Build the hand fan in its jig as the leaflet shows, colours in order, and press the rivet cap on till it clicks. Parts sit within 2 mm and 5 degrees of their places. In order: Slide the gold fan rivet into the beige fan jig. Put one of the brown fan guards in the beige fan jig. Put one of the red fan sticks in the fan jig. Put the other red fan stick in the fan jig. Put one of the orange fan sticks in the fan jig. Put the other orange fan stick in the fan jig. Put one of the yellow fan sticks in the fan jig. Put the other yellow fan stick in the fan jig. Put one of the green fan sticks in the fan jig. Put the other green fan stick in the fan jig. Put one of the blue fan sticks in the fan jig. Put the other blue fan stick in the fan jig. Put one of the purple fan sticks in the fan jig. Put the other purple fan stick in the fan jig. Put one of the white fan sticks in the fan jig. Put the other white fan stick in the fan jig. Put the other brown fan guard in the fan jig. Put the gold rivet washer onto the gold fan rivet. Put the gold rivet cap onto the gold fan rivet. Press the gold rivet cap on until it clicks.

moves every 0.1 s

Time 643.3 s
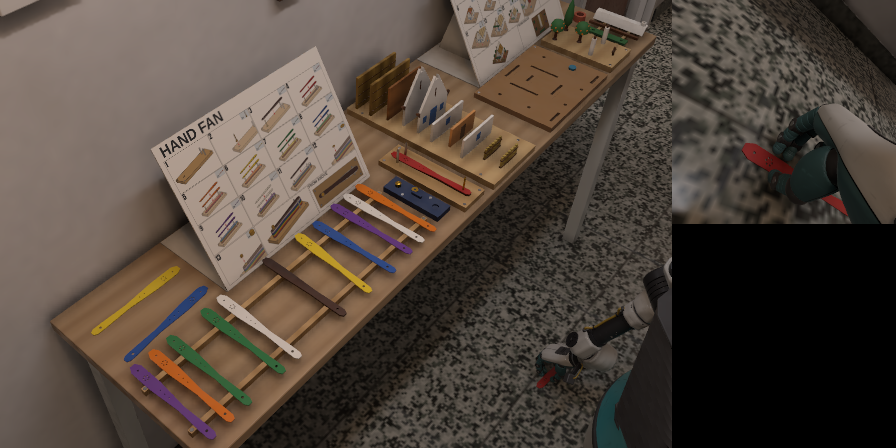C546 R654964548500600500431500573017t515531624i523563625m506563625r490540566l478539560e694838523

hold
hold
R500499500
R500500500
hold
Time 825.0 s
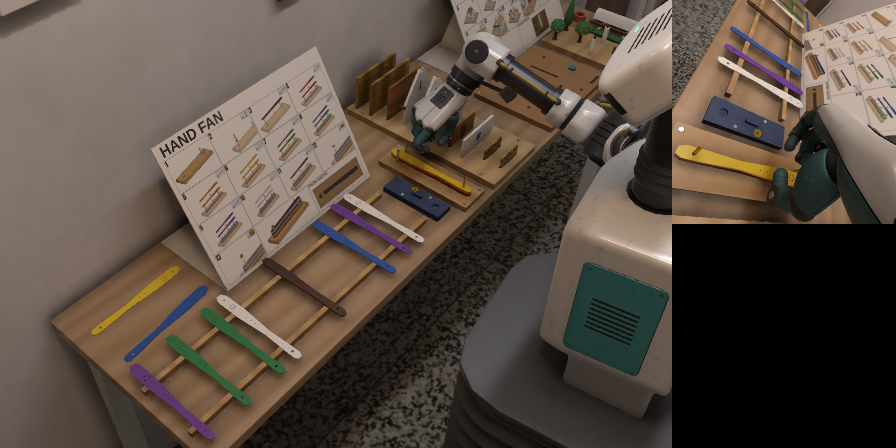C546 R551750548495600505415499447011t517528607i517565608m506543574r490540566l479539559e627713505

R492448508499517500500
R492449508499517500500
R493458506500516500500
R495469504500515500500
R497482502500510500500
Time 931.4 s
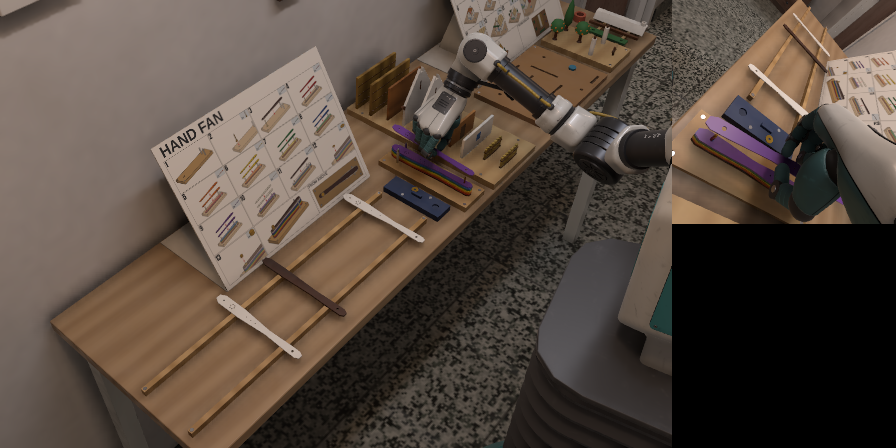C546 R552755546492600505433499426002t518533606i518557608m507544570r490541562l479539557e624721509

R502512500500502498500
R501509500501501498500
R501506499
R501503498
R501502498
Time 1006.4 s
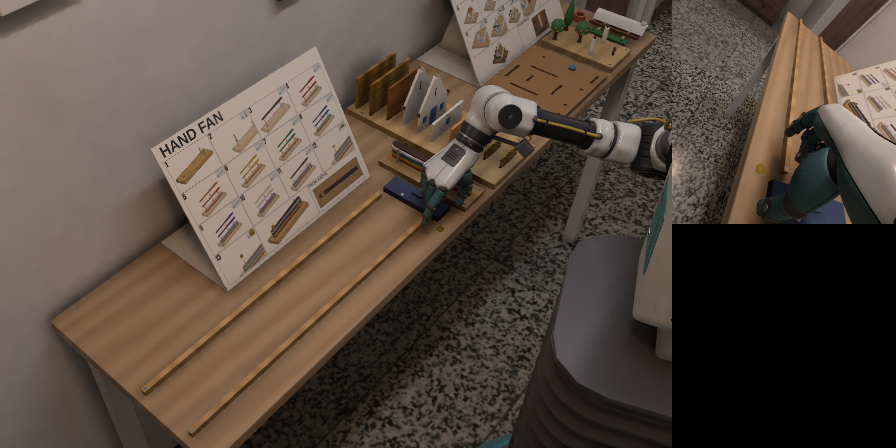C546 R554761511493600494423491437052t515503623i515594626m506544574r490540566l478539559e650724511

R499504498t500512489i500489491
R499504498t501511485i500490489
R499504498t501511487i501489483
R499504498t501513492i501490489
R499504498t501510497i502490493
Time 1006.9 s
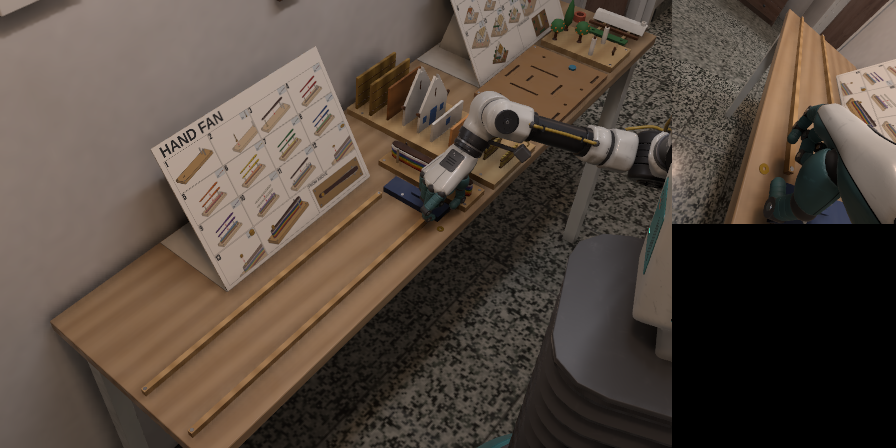C546 R553764511493600494423491437024t516521607i516576608m506544574r490540566l478539559e649726509

R499504498t500505499i501490498
R499504498t501506500i501495500
R499504498i500495500
R499504499t500498500i500499500
R500503499t500497499i501495499m500500498r500501499l501500499
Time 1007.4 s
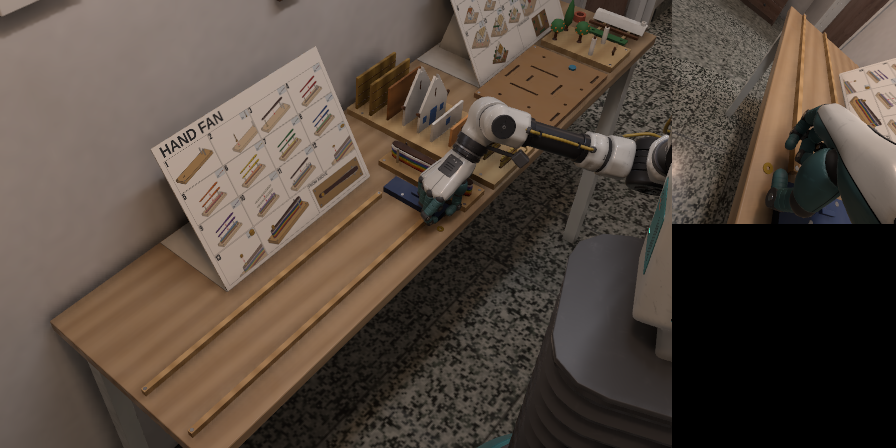C546 R553767511493600494423491437015t517526607i517568608m506544574r490540566l478539559e648729506

R500502498t500501500i500498500m500499500r500500501l501500500
R500502498m500500501
R500502499t500501500i500499500m500500501r500500501
R500501499t500502499i501496499m500501498r500501498l500500499
R500501499t500500499i500499500m500500499r499500500l499500500
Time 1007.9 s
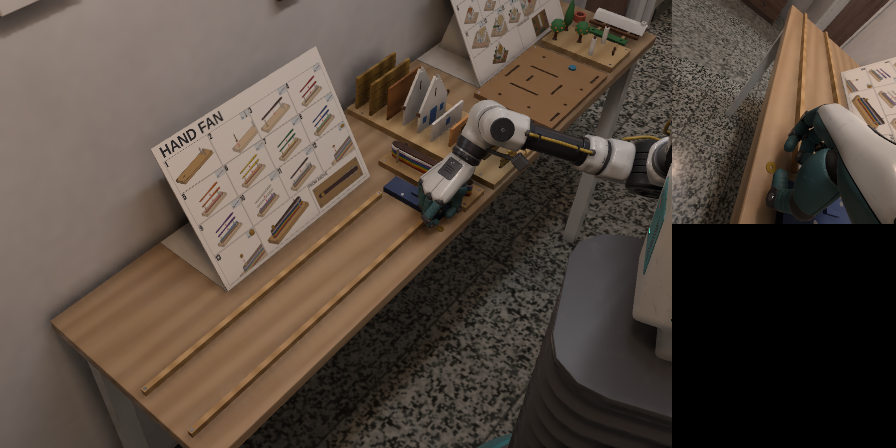C546 R553768510493600494423491437012t517527606i518565607m506544574r490540566l479539559e648730505

R500501499t500503499i500497499m500500498r500500498l500500499
R500502499t500500501i499502501m500500501r500500501l500500501
R500502499
R500501499m500500502
R500501499i500501500
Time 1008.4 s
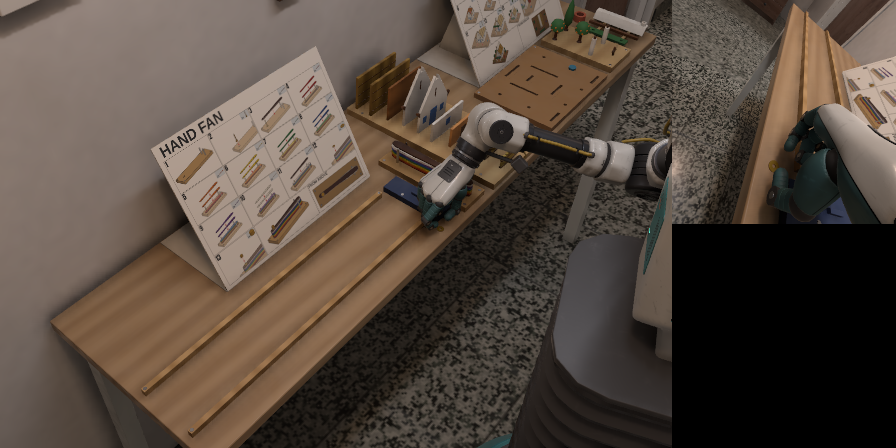C546 R553769510493600494423491437011t517528607i517565608m506544574r490540566l479539560e648730504

R500501499
R500501499
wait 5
R500498499
hold
hold
hold
R500503499
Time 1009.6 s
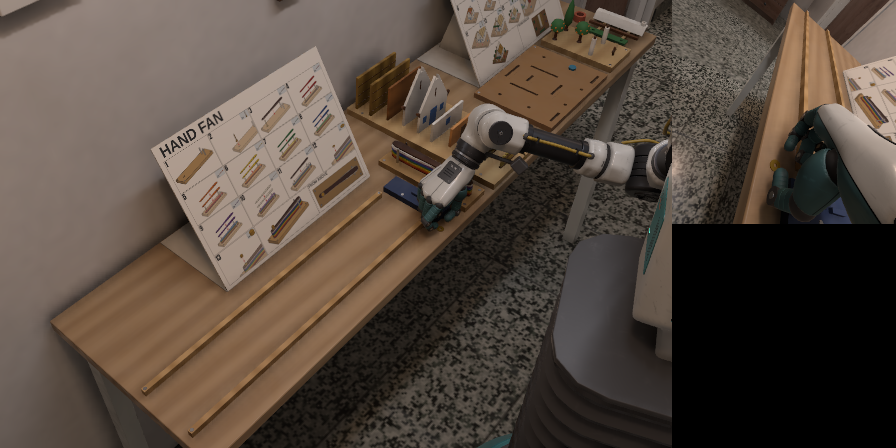C546 R553770510493600494423491437011t517528607i518566608m506543574r490540566l479539560e648731504

R501508499
R500509499
R500507499
R500503499
hold
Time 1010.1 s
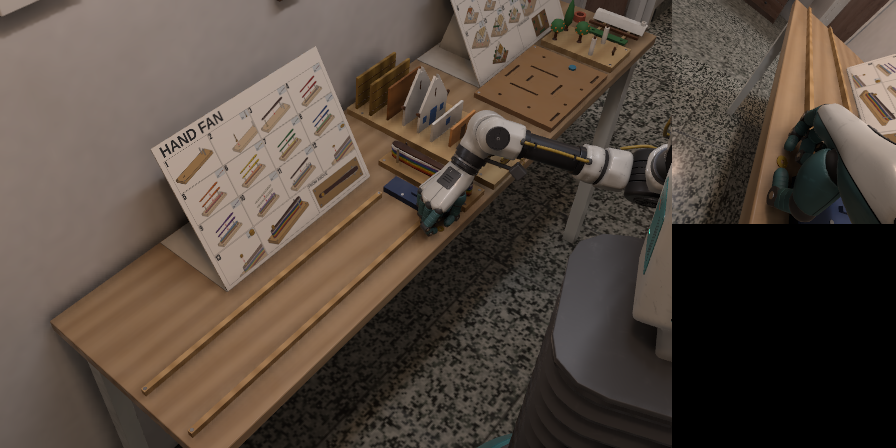C546 R553774510493600494423491437011t517528606i518566608m506543574r490540566l479539560e647732502

hold
Rt501505500i501495500
R500499499
Ri500495500
Rt500502500i500495500
Ri500495500
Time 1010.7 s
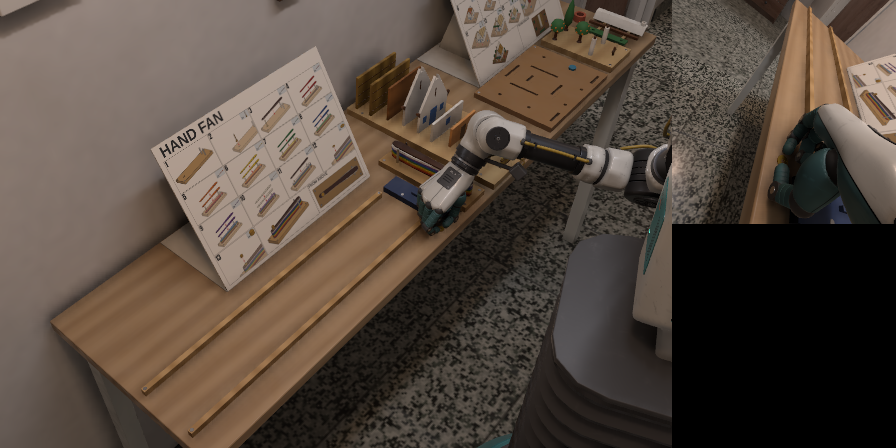C546 R553774510493600494423491437004t518533606i518560608m506543574r490540566l479539560e647732502

Rt500501500i501495500
hold
Rt500500499i500498498m500500499r500500499l500500499
Rt500502498i500497497m500500497r500500497l500500497
Rt500503498l501500497
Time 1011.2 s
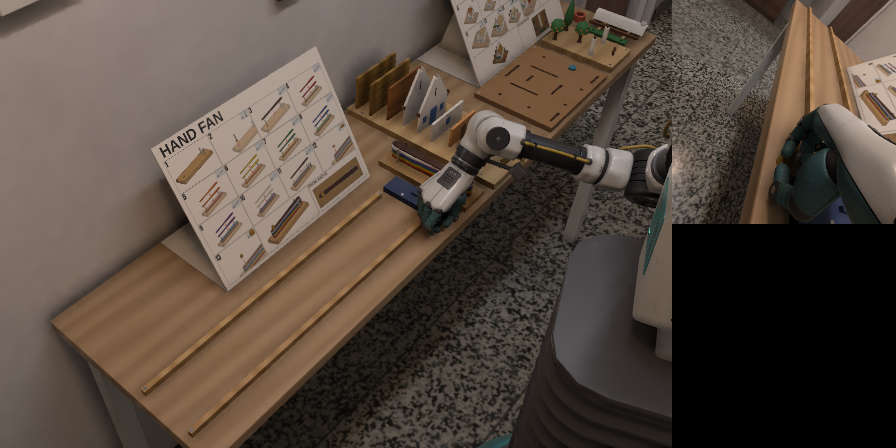C546 R553774510493600494423491437002t518533606i518557608m506544573r490540565l478539559e647732502

Rt500504498i501496498m500500497r500500497
Rm500500497r500500497l501501498
Rt500503499i501495498m500500497l500500498
Rm500500497r500500497l500500498
R500497499m500500497r500500497l500500498
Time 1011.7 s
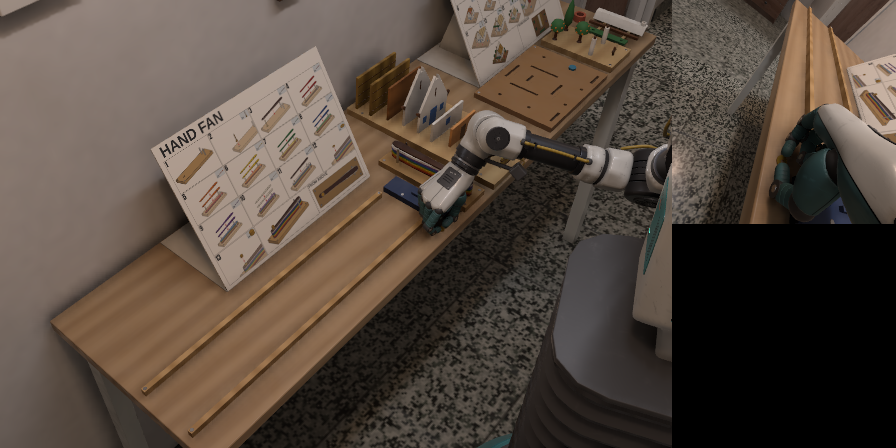C546 R553774510493600494423491437002t518534606i519558608m506544569r490540561l479540555e647732502

R500494499
R500489499m500500497r499501498l500501498
R500483499
R500484499
R500491499t500504498m500501499r500502499l500501499
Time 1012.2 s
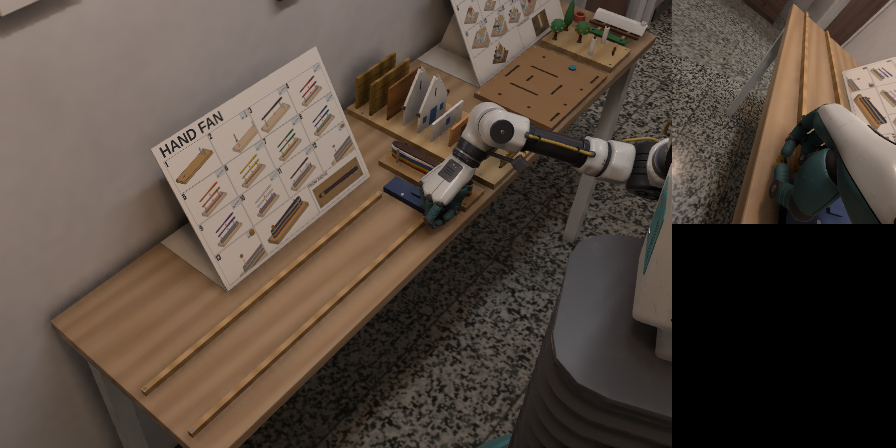C546 R553769510493600495423491437002t518533607i519557608m507544565r490541558l478541552e648730505

hold
hold
R502495504
R506490510
R510486516
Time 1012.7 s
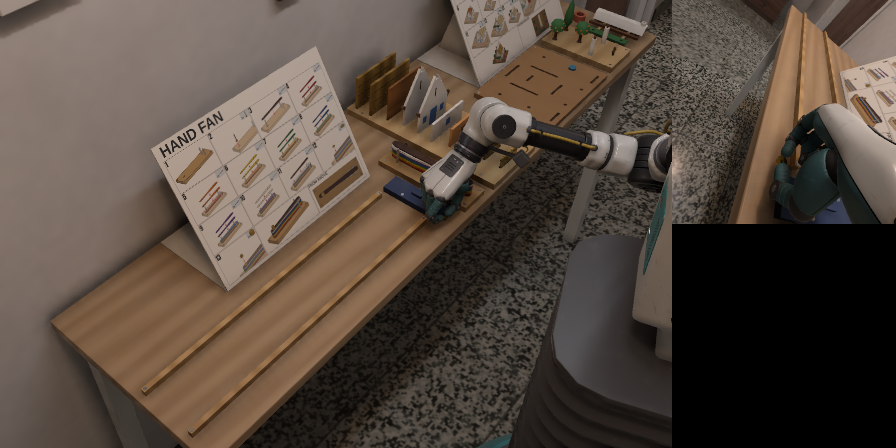C546 R554767512493600495423491437003t518533607i519557608m506545564r490543557l478541552e650727508

R513482522
R517477529
R520474534
R519480532
R516488528
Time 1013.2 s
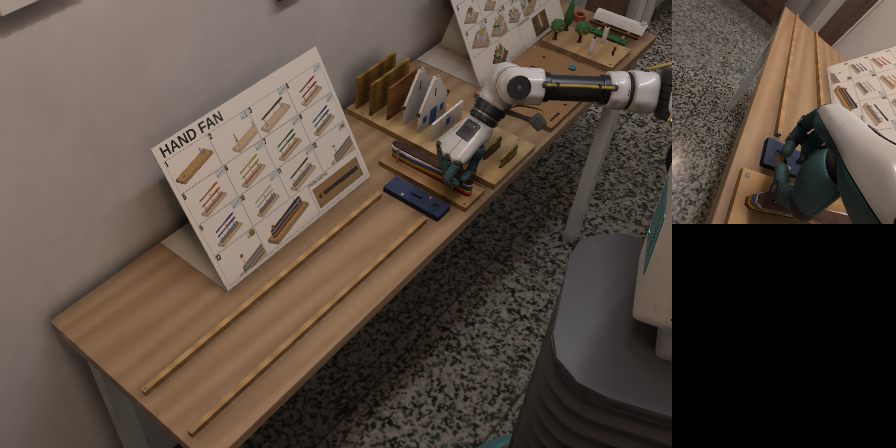C546 R563756528493600495423491437003t518533607i519557608m506545564r490543557l478541552e659700526

R512496520
R508501513
R505502506
hold
R500499499
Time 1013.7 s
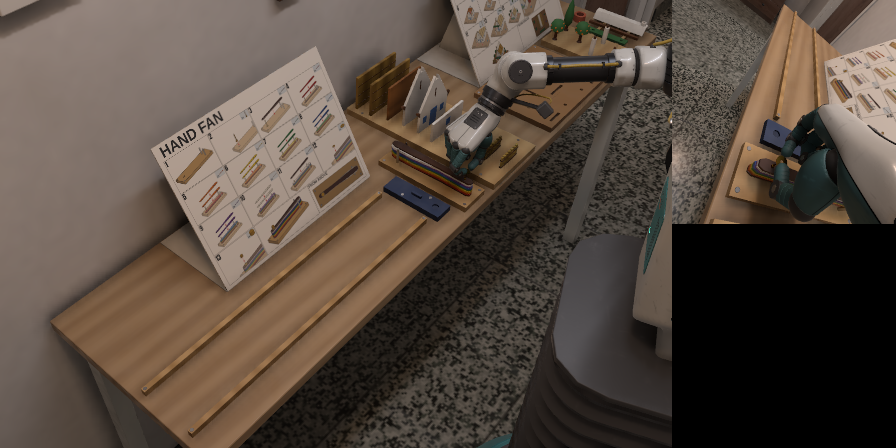C546 R567756534493600494423491437003t518533607i519557608m506545564r490543557l478541552e660691529

hold
R500499499501500499500
R499502499503500495500
R498505498505500491500
R498506498504500492500
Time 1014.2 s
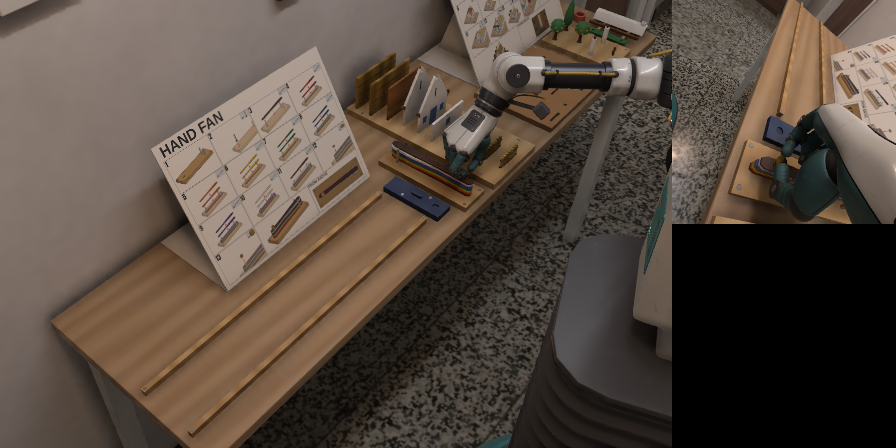C546 R567758534500600498422498437003t518533607i519557608m506545564r490543557l478541552e658699527

R499504499
R500504499501500499500
R500503499
R501503499
R500502499
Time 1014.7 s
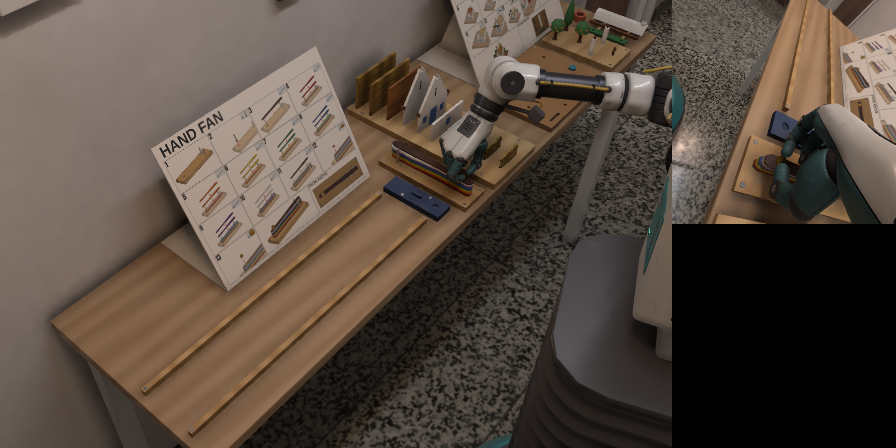C546 R567761534503600500422502437003t518533607i519557608m506545564r490543557l478541552e656705524

Rt501504497i500496499
hold
hold
hold
Rt500502499i500498498
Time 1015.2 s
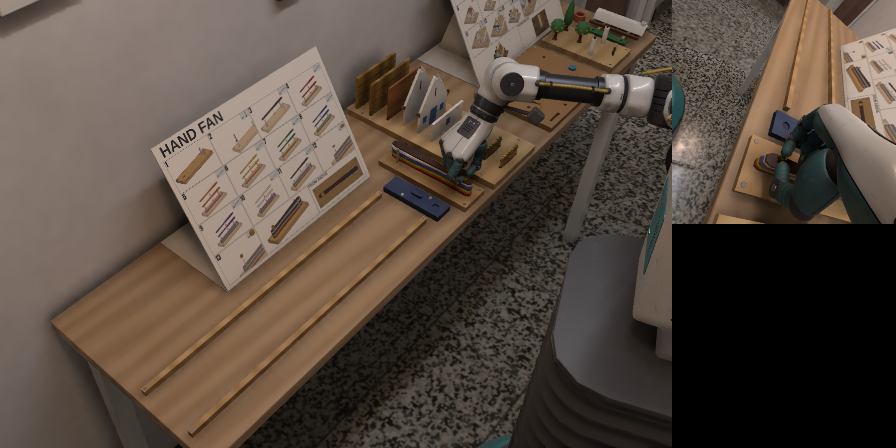C546 R567761534503600500422502437002t518534606i518558609m507545564r490543557l478541552e656705524

Rt500500501i500500499
Rt500497501i500502499
Rt500495502i499504500
Rt500493501i499509500m500499502r500500502l500499501
Rt499496500i499507499m500499505r500498504l500499504
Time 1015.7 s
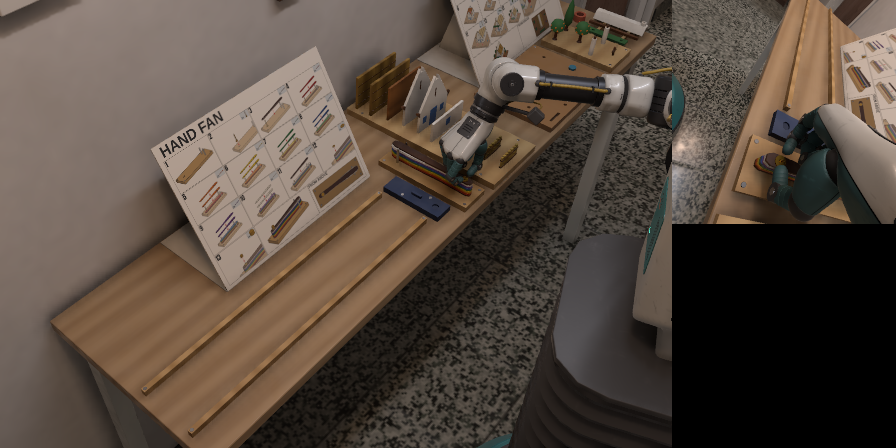C546 R567761534503600500422502437009t518530607i518562609m507544565r490543557l478541552e656705524

Rm500499507r500500504l500499503
Ri500501499m500500506r500498505l501498503
Rm500500505r500499505l501498503
Ri500499500
R500497499
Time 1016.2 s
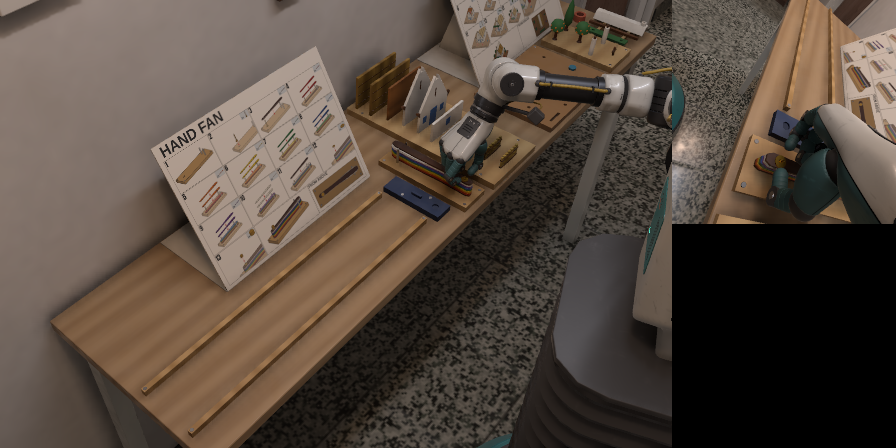C546 R567761534503600500422502437012t517528607i517566607m507543573r490541565l479538557e656705524

R500495499r500500501l500500501
R500492499m500500501l500500501
R500488499
R500486499l500501501
R500485499
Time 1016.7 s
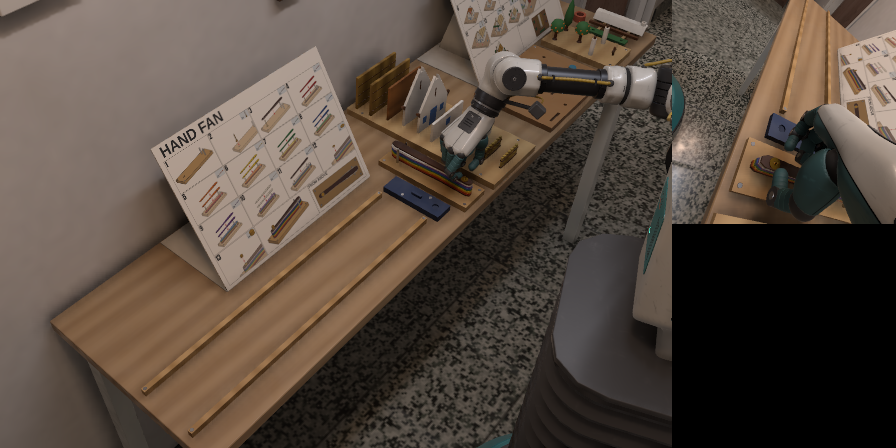C546 R567757534503600500422502437012t517528607i517566608m507543574r490541566l479538559e657701526

R500487499
R500492499
hold
hold
R494497491500507500500
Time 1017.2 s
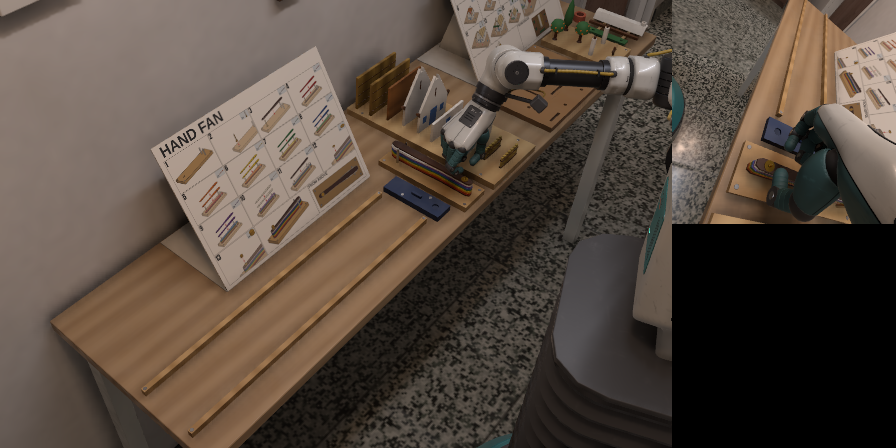C546 R567754534503600500422502437012t517528607i517566608m507543574r490541566l479539559e658697528

R487495481500514501500
R480494469500518501500
R475492462501518501500
R473491461501517501500
R473491463501516501500
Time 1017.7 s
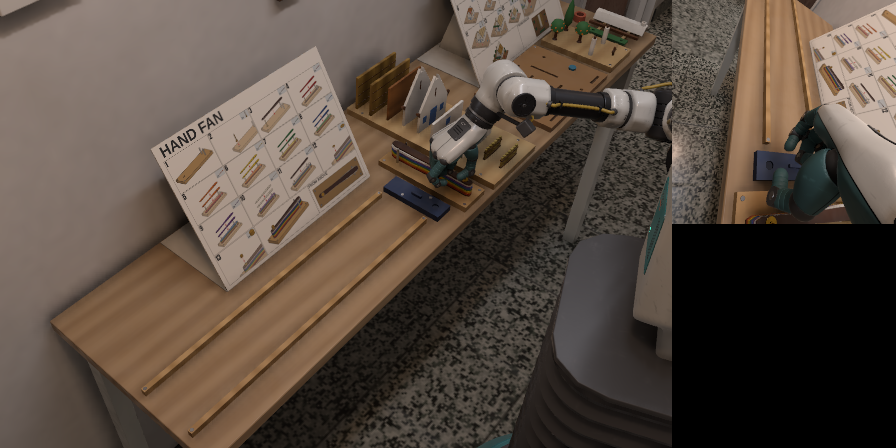C546 R556751519502600500408501462012t517528607i517566608m507543574r490541566l479539559e655715518

R475492466500515501500
R476493467500514501500
R478494469501514500500
R481494472501515500500
R485494477501516500500
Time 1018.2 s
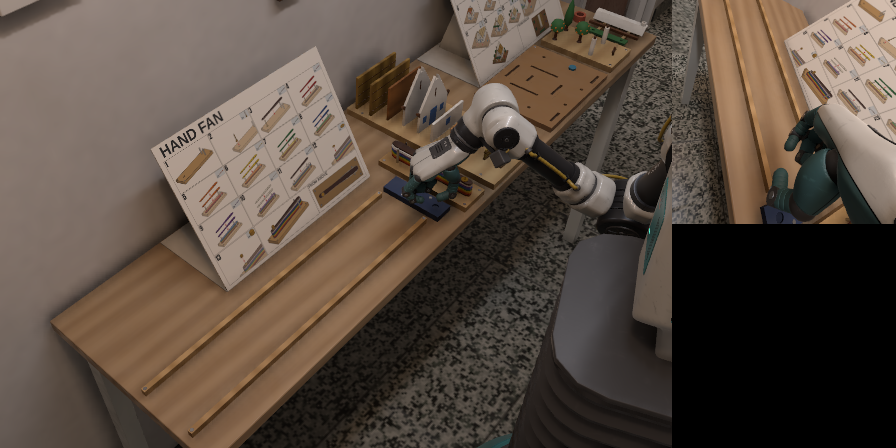C546 R544748503500600499401500488012t517528607i517566608m507543574r490541566l479539559e631742486

R492496486501511500500
hold
hold
hold
hold
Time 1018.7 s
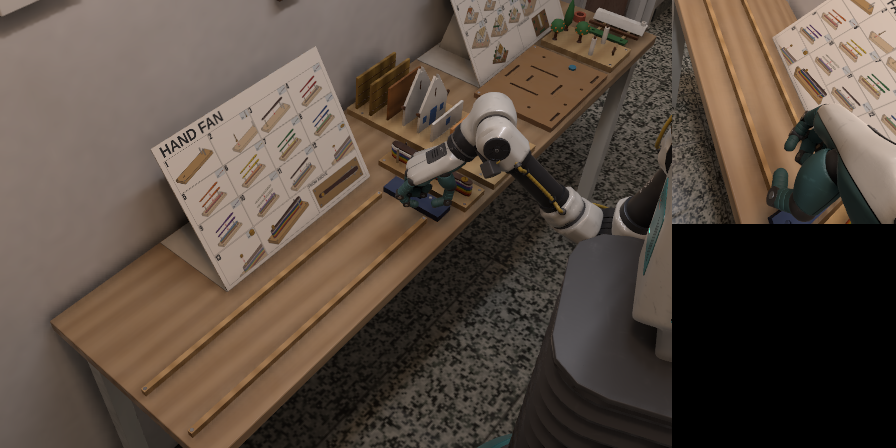C546 R542748500500600500400500497012t517528607i517566608m507543574r490541566l479539559e624745475

hold
R499499498
hold
R500499498
hold
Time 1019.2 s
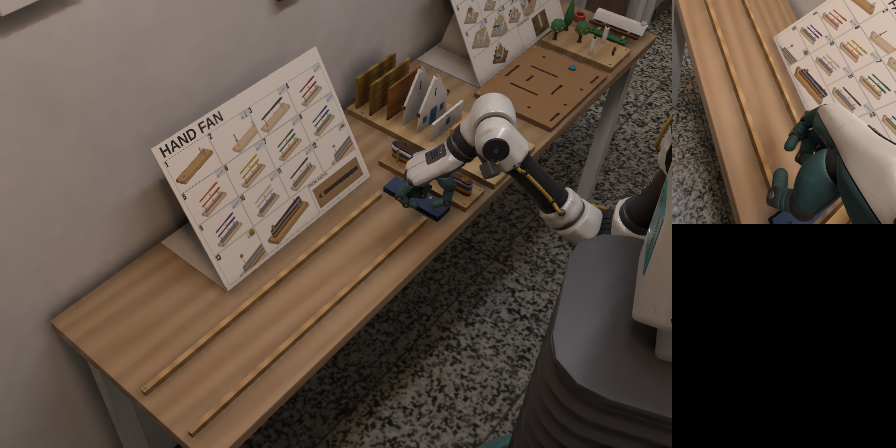C546 R542748500500600500400500497012t517528607i517566608m507543574r490541566l479539559e624745474

hold
hold
B499499500
B497498502
B493495503
B490492505
